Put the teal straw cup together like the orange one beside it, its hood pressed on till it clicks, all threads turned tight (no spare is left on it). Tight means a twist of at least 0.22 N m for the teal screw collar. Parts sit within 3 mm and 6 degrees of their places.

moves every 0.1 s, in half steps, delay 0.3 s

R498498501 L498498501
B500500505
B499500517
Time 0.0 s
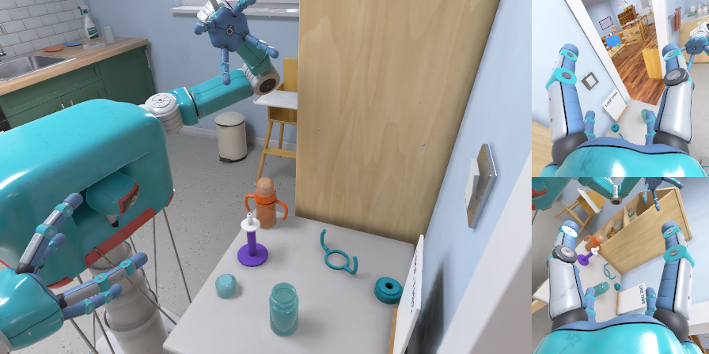C534 R438577326541507591591487460126t500427623i572500623m500572623r428500623e376630295 L482534411529507405412463471126t500573623i573500623m500427623r427500623e489579510

B497500535
R498494504 L495496506 B496501550
L496496505 B495503560
R503500500 B495504565
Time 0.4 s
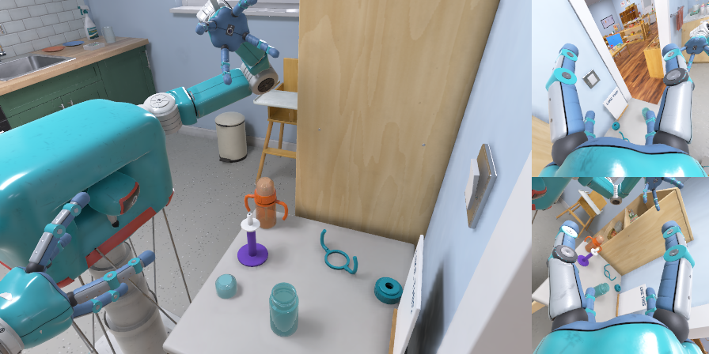C534 R441578327538507592592488463126t500427623i572500623m500572623r428500623e378630295 L483534414532507405413463468126t500573623i573500623m500427623r427500623e487579512

R501500502 B495505568
B495508562
B496510553
B498512540
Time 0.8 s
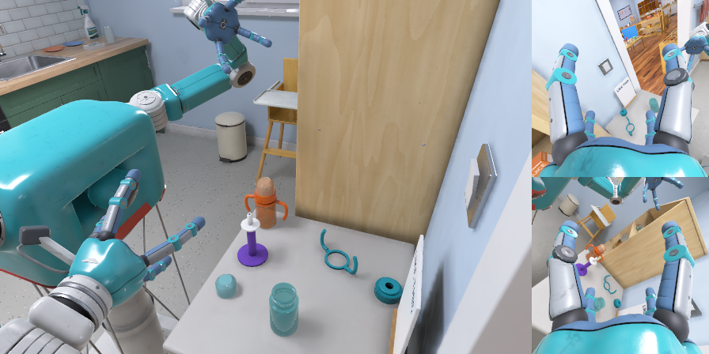C534 R454577340521507597597488480126t500427623i572500623m500572623r428500623e396630296 L480534433548507412419463453126t500573623i573500623m500427623r427500623e469579529

B499513523
R499498498
R494496495 L496496495
L494496499
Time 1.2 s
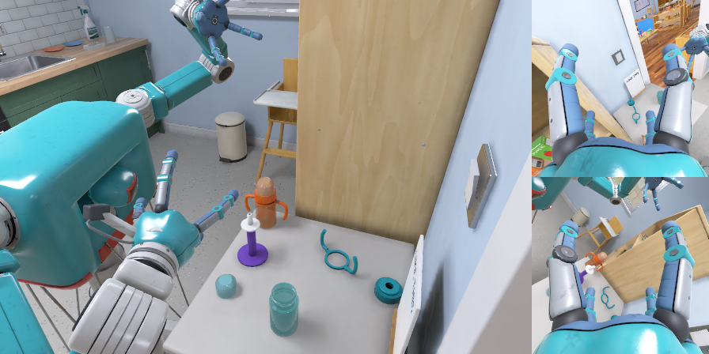C534 R463577351509507599599487492126t500427623i572500623m500572623r428500623e414630301 L477534446559507419426463443126t500573623i573500623m500427623r427500623e452579541

hold
hold
hold
hold
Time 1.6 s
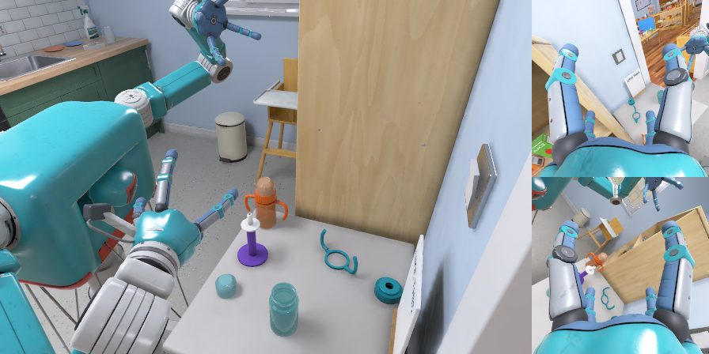C534 R463577351508507599599487493126t500427623i572500623m500572623r428500623e414630301 L476534446559507419426463443126t500573623i573500623m500427623r427500623e450579541

hold
hold
L500502497502498509500t500498500i498500500m500502500r502500500 B500500500
L505508494504496519500t500490500i490500500m500510500r510500500
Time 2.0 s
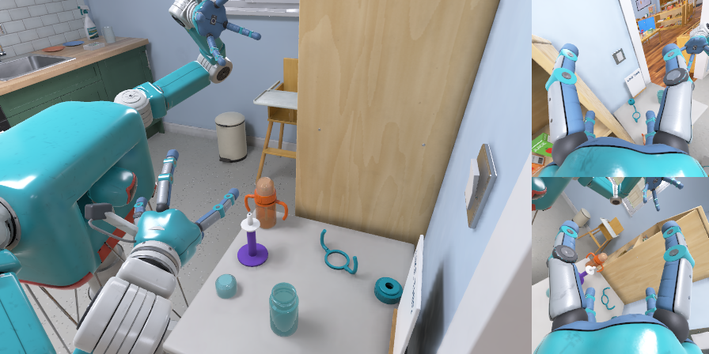C534 R463577351508507599599487493126t500427623i572500623m500572623r428500623e414630301 L476534447559507420427463443126t500573623i573500623m500427623r427500623e449579542

L509516488507494527500t500488500i488500500m500512500r512500500
R499498498 L523532478508492531500t500489500i489500500m500511500r511500500
L533544471509490533500t500492500i489500500m500511500r511500500
L530548470509488533500t500494500i489500500m500511500r511500500
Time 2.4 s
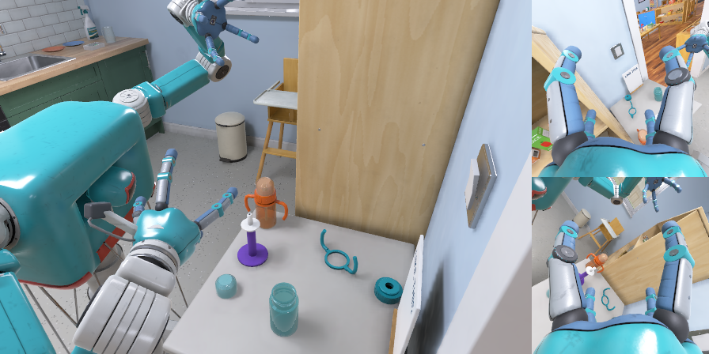C534 R462577352508507599599487493126t500427623i572500623m500572623r428500623e414630301 L476535446560514421432458440120t500567624i567500624m500433624r433500624e449577541

R494496499 L530552470509486533500t500495500i489500500m500511500r511500500
L535558470509484533500t500495500i489500500m500511500r511500500
L538562467509482533500t500494500i489500500m500511500r511500500
L540564466511482532500t500493500i489500500m500511500r511500500
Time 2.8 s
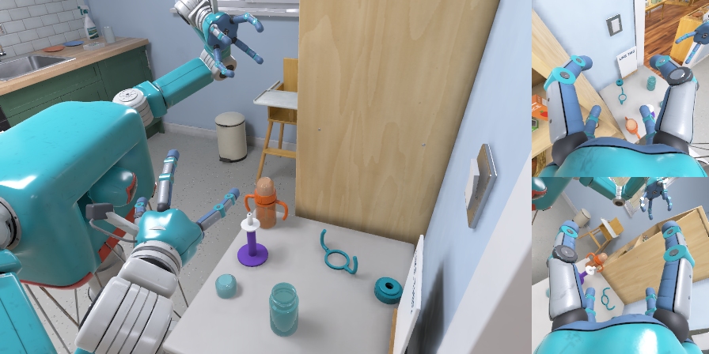C534 R463577351508507599599487493126t500427623i572500623m500572623r428500623e415630301 L484546440560535428449447432096t500556624i553500624m500447624r447500624e454574534

L538566467511480529500t500492500i489500500m500511500r511500500
L538572467510478527500t500491500i495500500m500505500r505500500
L540576466510478527500t500491500i495500500m500505500r505500500
R500498503 L542578466510478527500t500496499i498500499m500502499r502500499
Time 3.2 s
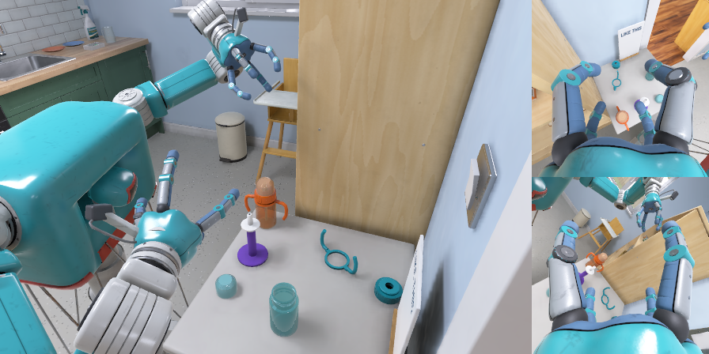C534 R463577351508507599599488493126t500427623i572500623m500572623r428500623e414630301 L493561433557555439472443423076t500549624i541500624m500459624r459500624e460574525

L542580466511476524500t500489498i481500495m500519495r519500495
L542584466511474522500t500496500i499500500m500501500r501500500
L541588468511474522500t500490498i488500497m500512497r512500497
L541590468511474522500t500500501i508500502m500492502r492500502
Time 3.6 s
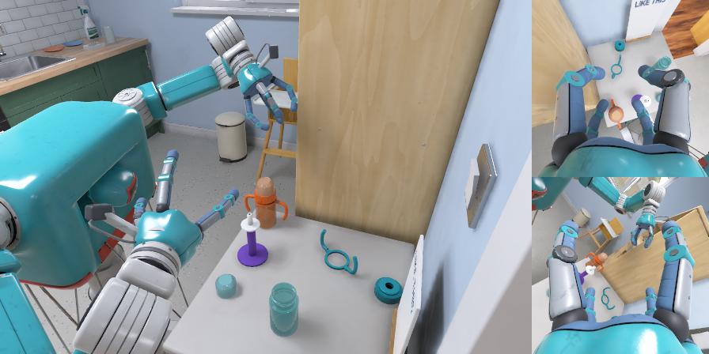C534 R463577351508507599599488493126t500427623i572500623m500572623r428500623e414630301 L502579425553571453498446416062t500540623i535500623m500465623r465500623e465576514

R498496501 L540590470510476517500i506500501m500494501r494500501
L537592473511476514500
L535594477511476514500
L533596478509478513500
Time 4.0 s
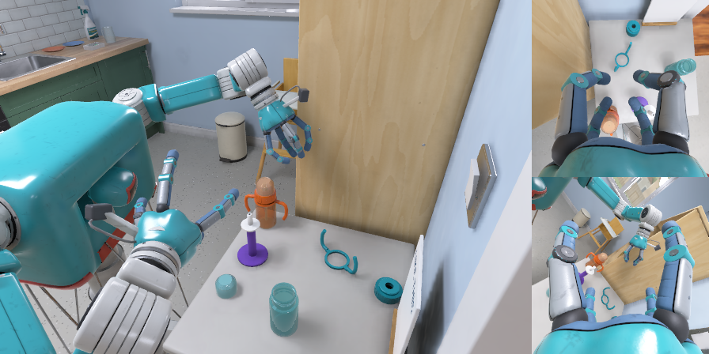C534 R463577351508507599599488493126t500427623i572500623m500572623r428500623e414630301 L511600418548583470523455414048t500533622i529500622m500471622r471500622e469581501

L531596482510480510500
L527590485509482508500
L518572491506488505500
L512552496504492502500
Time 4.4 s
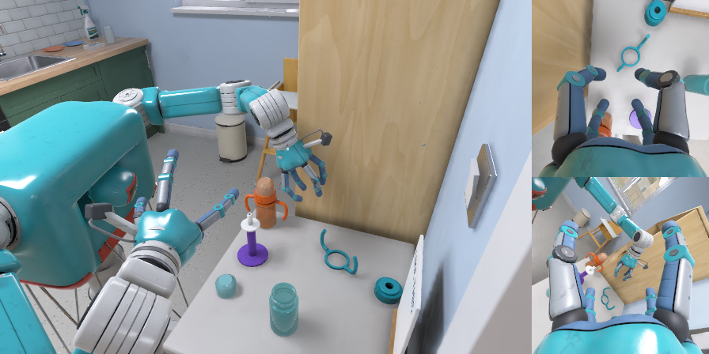C534 R463577351508507599599488493126t500427623i572500623m500572623r428500623e414630301 L519622414542589485542466416055t500535623i534500623m500466623r466500623e471588489

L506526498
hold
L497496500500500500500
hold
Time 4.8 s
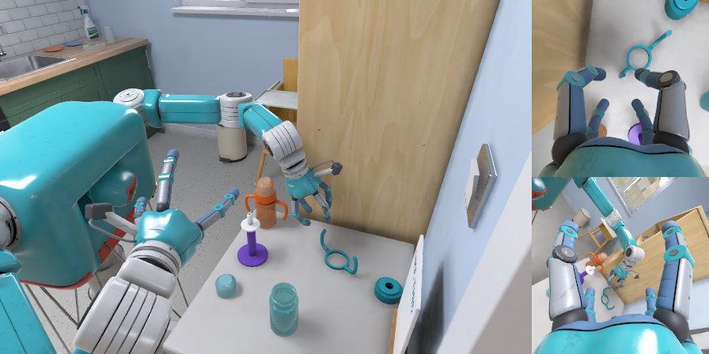C534 R463577351508507599599488493126t500427623i572500623m500572623r428500623e414630301 L523637412539592493551472419055t500535623i534500623m500466623r466500623e471595481

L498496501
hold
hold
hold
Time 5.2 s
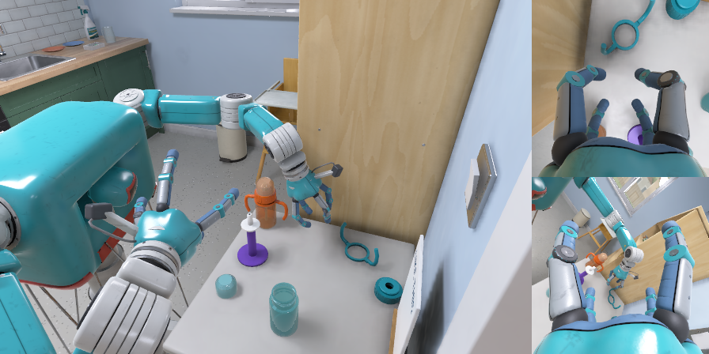C534 R463577351508507599599488493126t500427623i572500623m500572623r428500623e414630301 L523637412539592493551472419055t500535623i534500623m500466623r466500623e471596481

L513494508499496496500
L532492516498494491500
L549492526498492487500
L556494529498490487500
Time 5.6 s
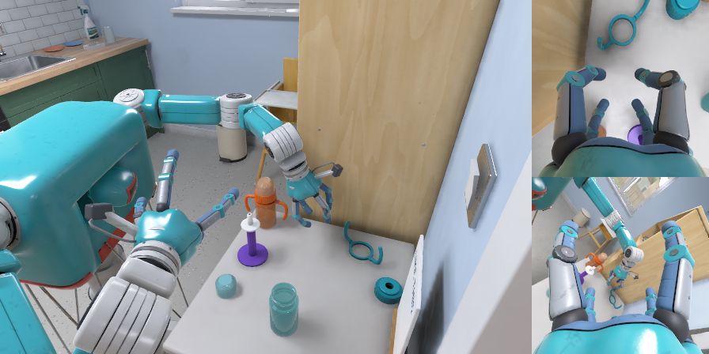C534 R463577351508507599599488493126t500427623i572500623m500572623r428500623e414630301 L523637412540591493551472419055t500535623i534500623m500466623r466500623e471596481

L547504523499492488500
L532510513498496491500
L515508507498498494500
L504500502
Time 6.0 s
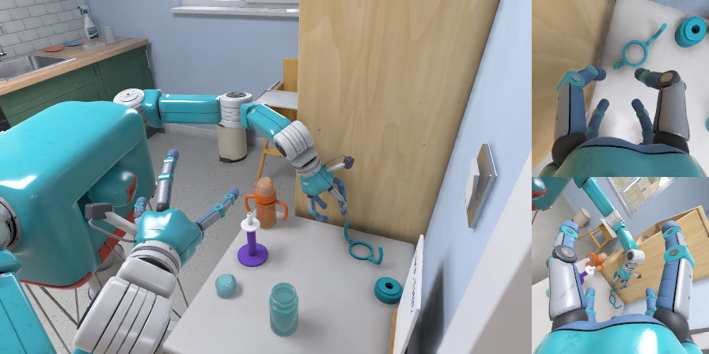C534 R463577351508507599599488493126t500427623i572500623m500572623r428500623e414630301 L534637417548588495554466423055t500535623i534500623m500466623r466500623e471595482

hold
hold
hold
hold
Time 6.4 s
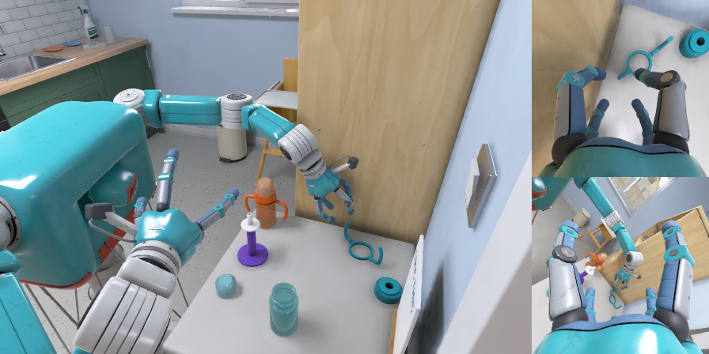C534 R463577351508507599599488493126t500427623i572500623m500572623r428500623e414630301 L538638419551586495553463424055t500535623i534500623m500466623r466500623e471597482

L496494501
hold
L497494500
hold
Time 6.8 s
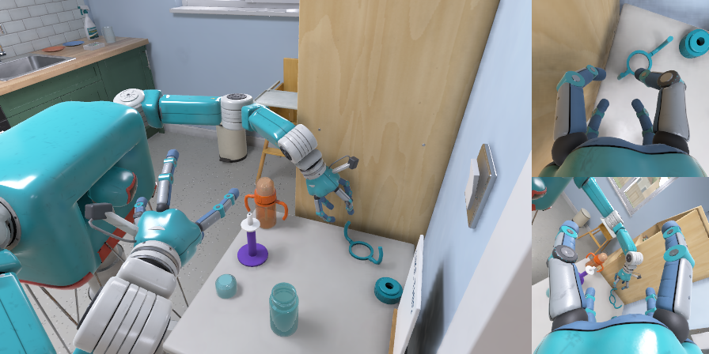C534 R463577351508507599599488493126t500427623i572500623m500572623r428500623e414630301 L538638419551586495553463424055t500535623i534500623m500466623r466500623e471597482

hold
hold
L507514502t500494500i495500500m500505500r505500500
L515534504
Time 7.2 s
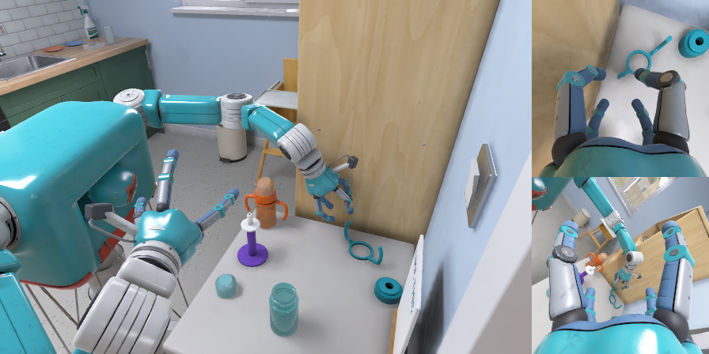C534 R463577351508507599599488493126t500427623i572500623m500572623r428500623e414630301 L538638418551586495553463424055t500535623i534500623m500466623r466500623e471596482

L518548504
L517548503t500494500i495500500m500505500r505500500
L513536501t500494500i495500500m500505500r505500500
L506524498
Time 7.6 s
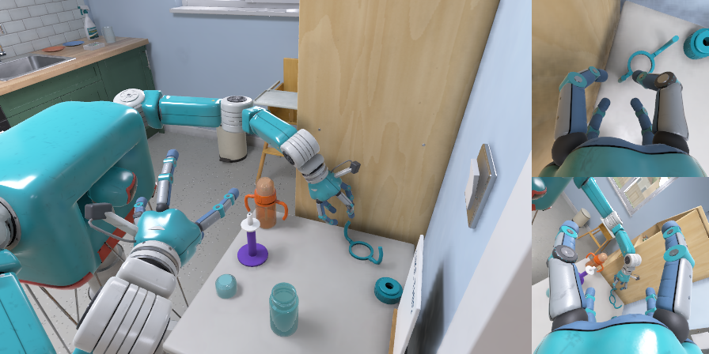C534 R463577351508507599599488493126t500427623i572500623m500572623r428500623e414630301 L540643419551586495553464424047t500530623i531500623m500469623r469500623e471598481

L503518500t500494500i495500500m500505500r505500500
L503514500t500495500i495500500m500505500r505500500
Lt500495500
Lt500494500i495500500m500505500r505500500
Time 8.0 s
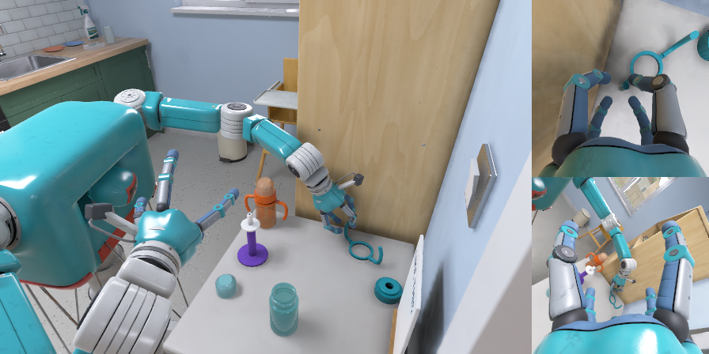C534 R463577351508507599599488493126t500427623i572500623m500572623r428500623e414630301 L542651419551586495553464424036t500524623i526500623m500474623r474500623e470603479

Lt500495500i495500500m500505500r505500500
Lt500494500i495500500m500505500r505500500
Lt500494500i495500500m500505500r505500500
Lt500494500i495500500m500505500r505500500
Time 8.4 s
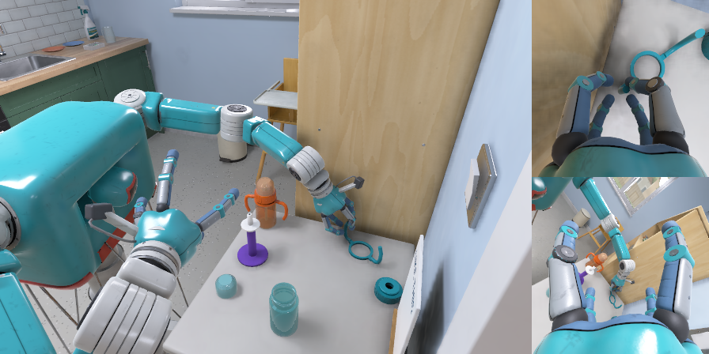C534 R463577351508507599599488493126t500427623i572500623m500572623r428500623e414630301 L543653419551586495553464424024t500517623i521500623m500479623r479500623e470604478

Lt500494500i495500500m500505500r505500500
Lt500497500i495500500m500501500r505500500
Lt500500499i495500500r505500500
Li495500500r505500500
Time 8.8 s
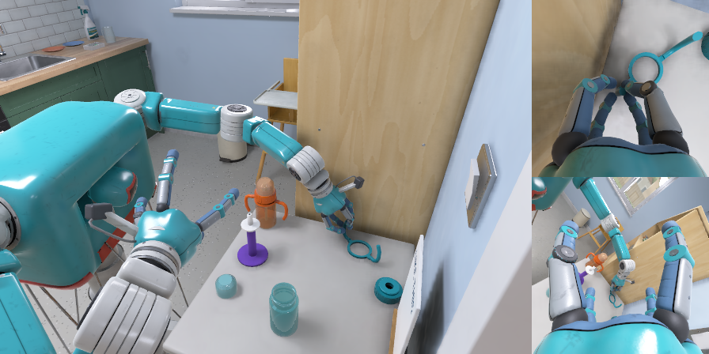C534 R463577351508507599599488493126t500427623i572500623m500572623r428500623e414630301 L543653419551586495553464424013t500510624i515500623m500484624r485500623e470604478

Li494500500r506500500
Li498500500r506500500
Lt500496498i494500496m500507497r506500496
Lt500490495i485500490m500516492r515500490
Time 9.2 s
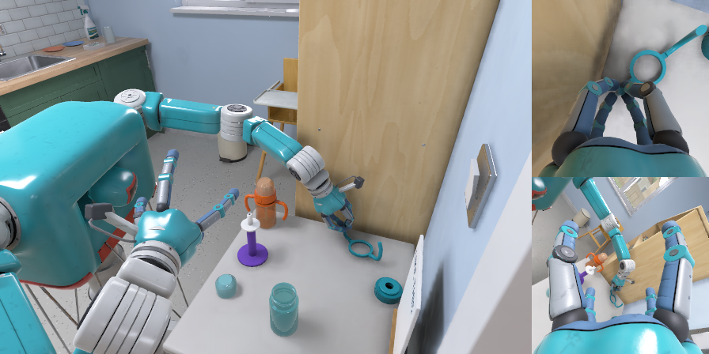C534 R463577351508507599599488493126t500427623i572500623m500572623r428500623e414630301 L543653419551586495553464424012t500510623i511500624m500484624r489500624e470604478

R497500500t500504500i496500500m500496500r504500500 Lt500484490i477500483m500524485r522500483
R500516497505506504500t500512500i488500500m500488500r512500500 L498486501t500486491i477500484m500524485r523500483
R501536494510514507500 L497470500i478500485r521500485
R504566492516518511500t500510499i490500499m500490499r510500499 L495448496498498501500
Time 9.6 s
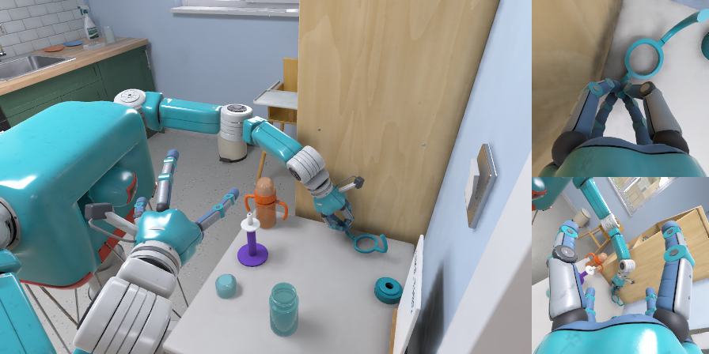C534 R463577351508507599599488493126t500428623i572500623m500572623r428500623e414630301 L543653419551586495553464424006t500506621i509500623m500486623r492500623e470604478

R511588492519520513500t500507499i490500499m500490499r510500499 L490430493496498501500
R515596497522520513500t500506500i489500500m500489500r511500500 L475418483493496500500i479500486
R514590505522518513500t500505500i488500500m500488500r512500500 L460414472490496503500
R513562515520514510500t500505500i494500500m500495500r505500500 L443424463484498505500
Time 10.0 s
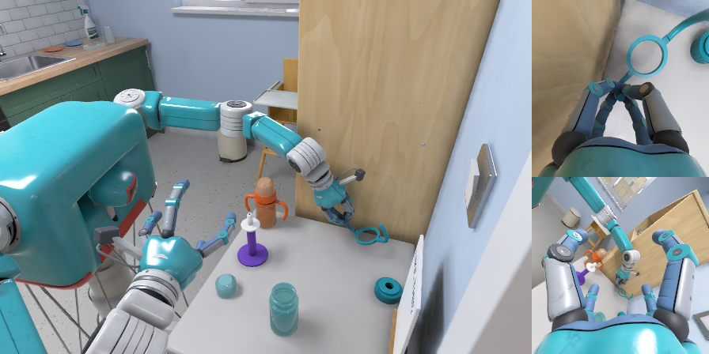C534 R464588350518499598598495482105t500441623i559500623m500559623r441500623e408639302 L542645418551586494554463424005t500505621i508500622m500487622r493500622e470601478

R511534522516510508500t500507500i495500500m500495500r505500500 L431436457479498505500
R507514517i499500500m500499500r501500500 L422448455473498507500
R501502504503502500500t500508500i482500498m500481498r519500498 L416458453470500510500e501510522
Rt500499500i499500500m500498500r502500500 L414466457468502511500
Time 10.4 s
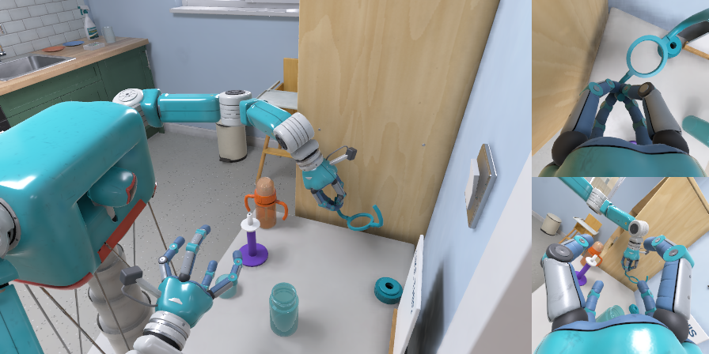C534 R468605351531486594595508470087t500447623i548500623m500548623r452500623e396656309 L533629411549586487557457430005t500505621i508500622m500487622r493500622e471593480

Rt500499500i499500500m500499500r501500500 L415470458467502509500
Rt500501500i507500501m500507501r493500501 L418476463466502510500
Ri504500500 L421478466466504510500
Rt500502500m500503500r497500500 L424480471466506510500r520500486
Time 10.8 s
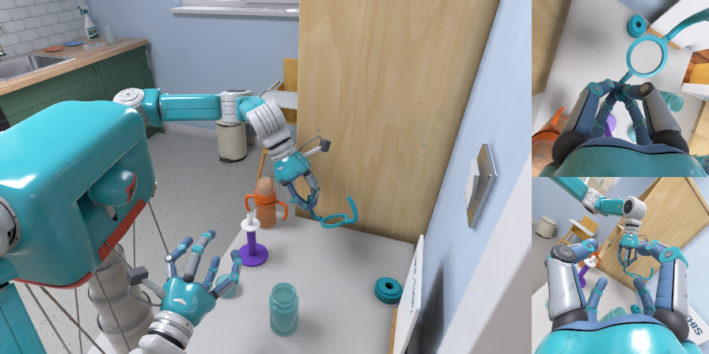C534 R469606353533484593594509469073t500453623i540500623m500540623r460500623e394658312 L515620401543584467560446441005t500505621i508500622m500487622r493500622e471594485

L428484473466506510500
L432486475466504510500
L436486477466506510500
L437486479466506510500
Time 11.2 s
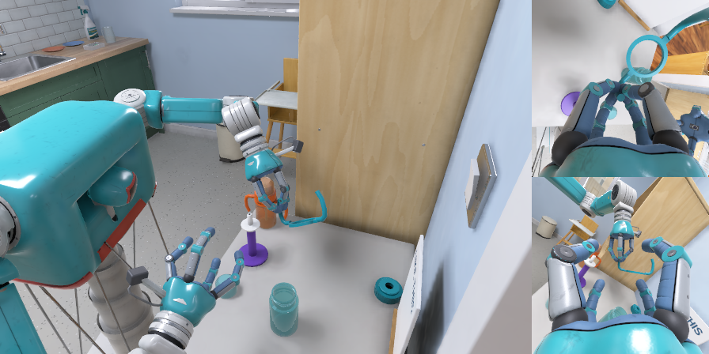C534 R469606353533484593594509469078t500454623i545500623m500545623r455500623e395658312 L498616393536575445563437455005t500505621i508500622m500487622r492500622e471600489

L440488482466506510500t500487491i480500487m499523485
L443490483466506510500
L447492485466508508500
L452492486466508508500
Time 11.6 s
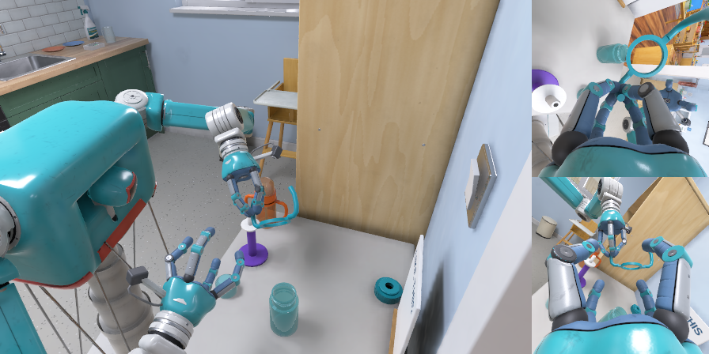C534 R469606353533484593594509469078t500454623i546500623m500546623r454500623e395658312 L484613388529561426567432470005t500505621i508500622m500487622r492500622e470609493

L456494488466508510500
L460496490467506509500
L468498494468506507500
L479500495474506505500
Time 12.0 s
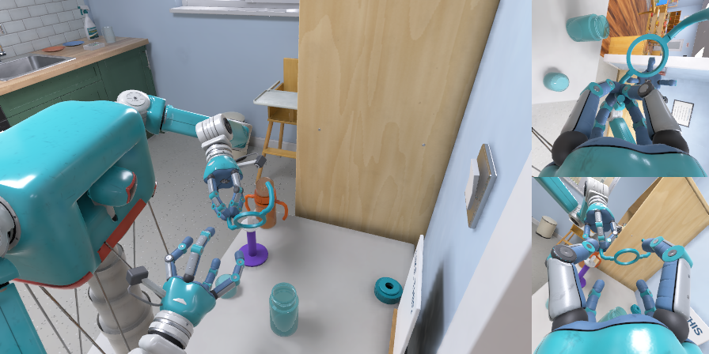C534 R469606353533484593594509469078t500454623i546500623m500546623r454500623e395658312 L473611384521541411570431484004t500505620i507500622m500487622r492500622e467622494

L490500500481504504500
L496498501490502503500
L497498500m499524485
Lm499524485r520500487
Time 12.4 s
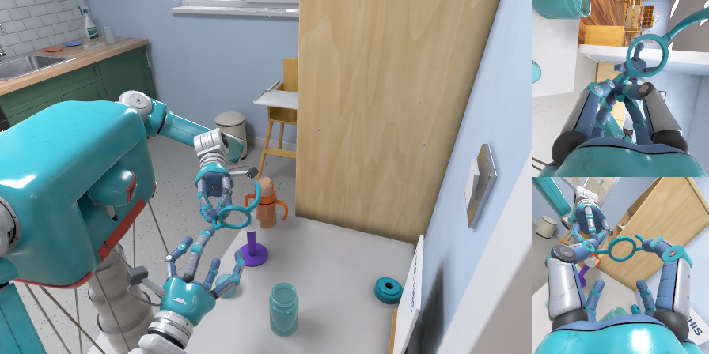C534 R469606353533484593594509469078t500454623i546500623m500546623r454500623e395658312 L467611383515522404573432496005t500505620i508500622m500487622r492500622e461635495

Lm499524485
Lm499524485
Lm499524485
R498496501 Lm499524485
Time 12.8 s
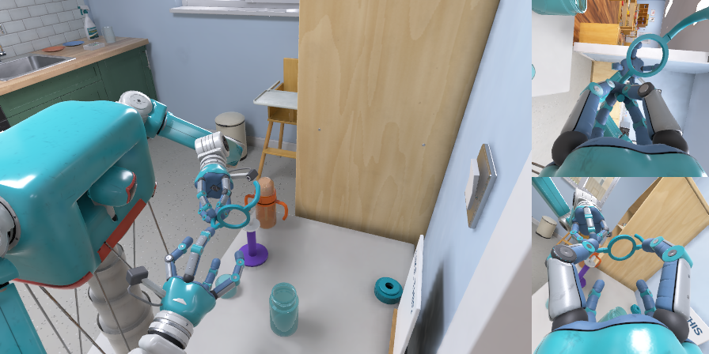C534 R469606353533484593594509469078t500454623i546500623m500546623r454500623e395658312 L467611383515519403574433498004t500505620i508500622m500487622r492500622e459638496

R497496502 Li481499488m499524485
Lm498524485
Lm498524484
Li482499488m498524484
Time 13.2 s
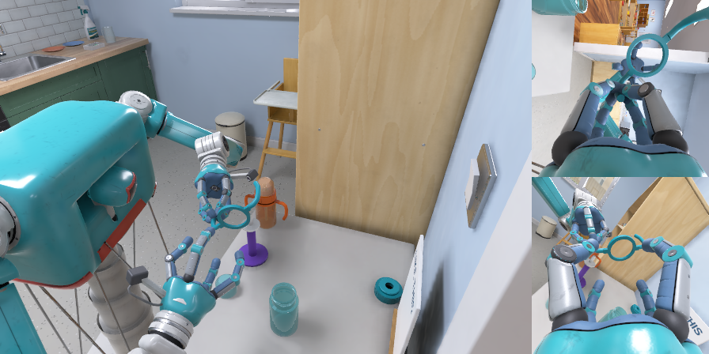C534 R469606353533484593594509469078t500454623i546500623m500546623r454500623e395658312 L467611383515519403574433498004t500505620i508500622m500487622r492500622e459638496

Lt499487491m498524484r520499487
R504496505500496500500 Li481499488m498524484r520499487
R509494513497488500500 Lm498524484r520499487
R518494521496478501500 Li482499489m498524484r520499487
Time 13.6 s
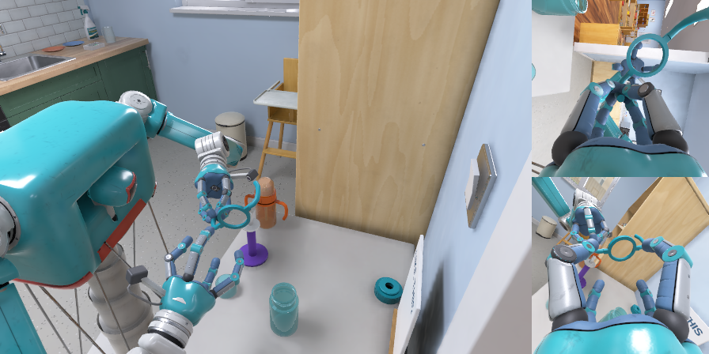C534 R469606353533484593594509469078t500454623i546500623m500546623r454500623e394658312 L467611383515519403574433498004t500505620i508500622m500487622r492500622e459638496

R527494530496470501500 Lt499487490i482499488m498524484r520499487
R530492535497468500500 Lt499487490i481499488m498524484r520499487
R527492540497470500500 Li482499489m498524484r520499487
R520492540497478500500 Lt499487491i482499489m498524484r520499487
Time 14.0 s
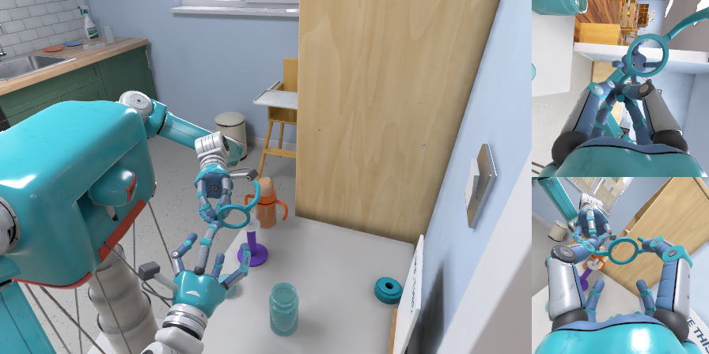C534 R471606356521486597598509480078t500454623i546500623m500546623r454500623e400655312 L467611383515519403574433498004t500504620i507500622m500487622r492500622e459638496

R510492537497488500500 Lt499487491i482499489m498524484r520499487
R502492533 Lt499487491i481499488m498524484r519499487
R497494527 Lt499486491i481499488m498524484r519499488
R497494520 Lt499487490i482499488m498524483r519499487
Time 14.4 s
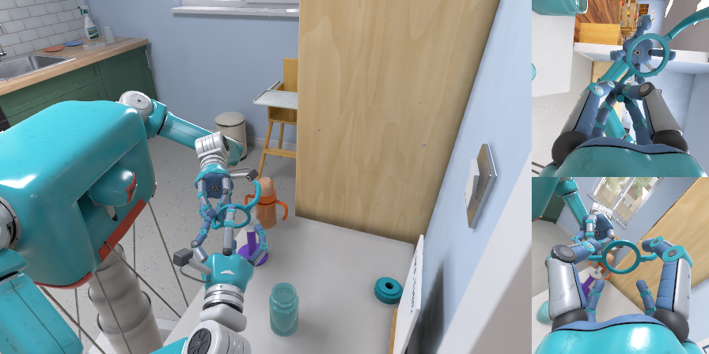C534 R477604365502487599600509499078t500454623i546500623m500546623r454500623e413648316 L467611383515519403574433498004t500504620i508500622m500487622r492500622e459638496

Lt499487490i482499488m497525483r519499487
Lt499487490i482499488m497525483r519499487
Lt499486490i482499488m497524483r519499487
Lt499486491i481499488m497524484r519499488
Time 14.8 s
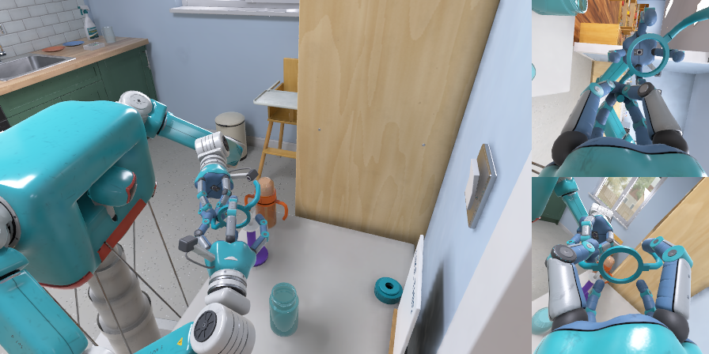C534 R477604370501488599600509500078t500454623i546500623m500546623r454500623e415648319 L467611383515519403574433498004t500504620i507500622m500487622r492500622e459638496

Rt500505500i495500500m500495500r505500500 Lt499486491i481499488m497524484r519499488
R499496498498500501500 Lt499486491i482499489m497524484r519499488
Rt500505500i495500500m500495500r505500500 Lt499487490i482499488m497524483r519499487
R498496501497500500500t500505500i495500500m500495500r505500500 Lt499486490i482499488m497524483r519499487
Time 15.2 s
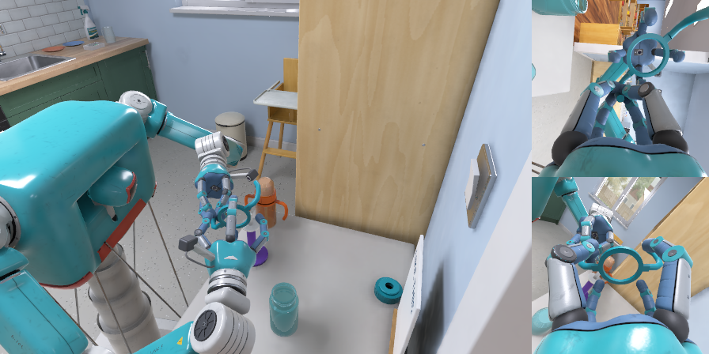C534 R477604370501488599600509500077t500455623i545500623m500545623r455500623e415648319 L467611383515519403574433498004t500504620i507500622m500487622r492500622e459638496

Rt500505500i495500500m500495500r505500500 Lt499486489i482499488m497524483r519499487
Rt500505500i495500500m500495500r505500500 Lt499486490i482499488m497524483r519499487
Rt500505500i495500500m500495500r505500500 Lt499486490i482499488m497524484r519499488
Rt500505500i495500500m500495500r505500500 Lt499486490i482499488m497524483r519499488
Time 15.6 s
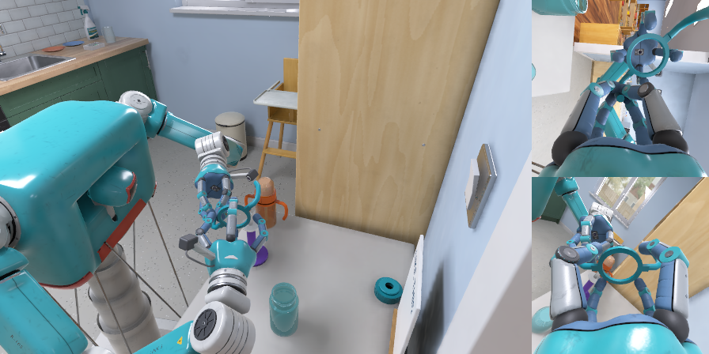C534 R477604370501489599600509500066t500461623i540500623m500540623r460500623e415647318 L467611383515519403574433498004t500504620i508500622m500487622r492500622e459638496

Rt500501500i499500500m500499500r501500500 Lt499486490i482499488m497525483r519499488
Rt500505498i493500498m500492498r507500498 Lt499486490i482499488m497525483r519499488
Rt500509497i487500496m500486496r514500496 Lt499486490i482498489m497525484r519499488
Rt500513497i482500495m500481495r519500495 Lt499486490i482498489m497525484r519498488
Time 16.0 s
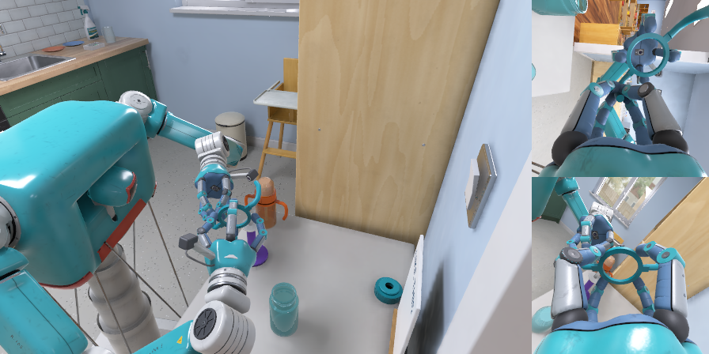C534 R477604370501489599600509500059t500464623i536500623m500537624r463500624e415647318 L467611383515519403574433498004t500504620i508500622m500487622r492500622e459638496

Rt500512497m500482495r518500495 Lt499486490i482498489m497525484r519498488
Ri484500496 Lt499493496i490499495m498513493r510499495
Lt500501500i499500500m500501500r501500500
L498498501500500497500t500502500i501500500m500499500r499500500
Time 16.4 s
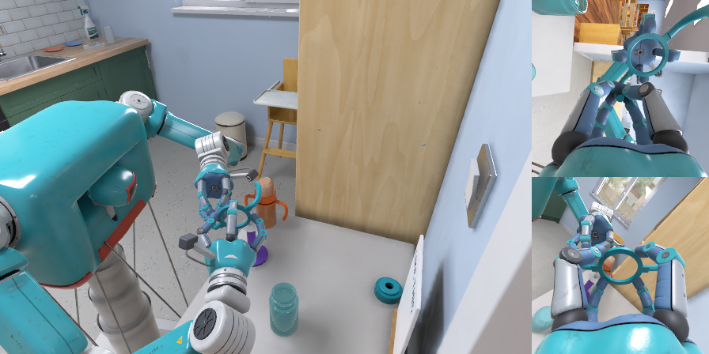C534 R477604370501489599600509500057t500465623i534500623m500536623r464500623e415647318 L467611383515519403574433498004t500504620i508500622m500487622r492500622e459638496

Lt500503500i503500500m500498500r498500500
L497496500500502497500t500503499i504500499m500497499r497500499
L497496500500502497500t500509500i510500499m500492499r490500499
R498498494 L498496507500500497500t500518502i518500500m500484500r482500500
